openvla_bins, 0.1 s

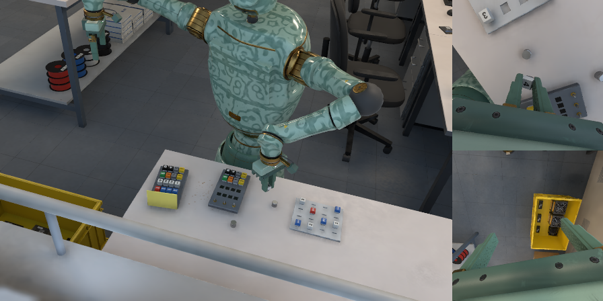R -468 -376 1570, -7 76 65, 1 65 -76, 110. L 140 119 1424, 0 75 66, -80 40 -45, 18. Base. Camera 1817, 7 -76 -65

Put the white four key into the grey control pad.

128 128 128 128 128 128 255 107 124 133 131 110 113 1 128 128 128
